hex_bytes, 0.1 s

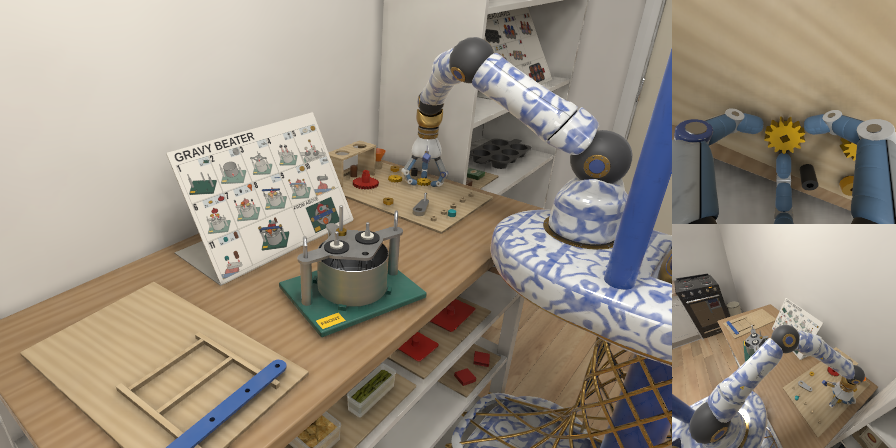R 267 636 1445, 0 100 1, -77 0 64, 50, tips 0 -33 134, 28 16 134, -29 16 134. Base. Camera 1526, 0 47 88, 100 0 0

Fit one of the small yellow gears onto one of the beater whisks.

800800800800800800B0C8008277F97E27F17F581A7F37F8800800800
